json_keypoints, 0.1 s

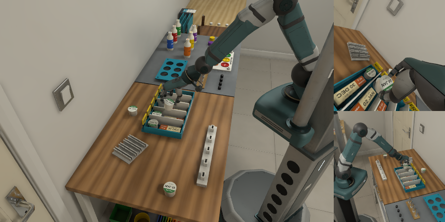R 390 463 133, 8 13 -99, 61 78 15, 27, tips 15 17 124, 15 74 126, 6 45 63. Base. Camera -370 969 866, 63 -41 -65, -55 -83 -1
{"arm": {"points": [379.7, 447.6, 251.5, 375.4, 444.7, 129.3, 403.8, 481.2, 136.5], "thumb": [15.1, 17.2, 124.2], "index": [15.5, 73.6, 125.5], "middle": [6.5, 44.6, 63.0]}, "base": [0.0, 0.0, 0.000]}

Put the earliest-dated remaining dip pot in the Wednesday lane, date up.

{"arm": {"points": [430.4, 434.1, 247.5, 434.7, 441.3, 126.7, 456.0, 464.1, 133.0], "thumb": [16.0, 25.1, 123.3], "index": [16.2, 66.0, 124.5]}}
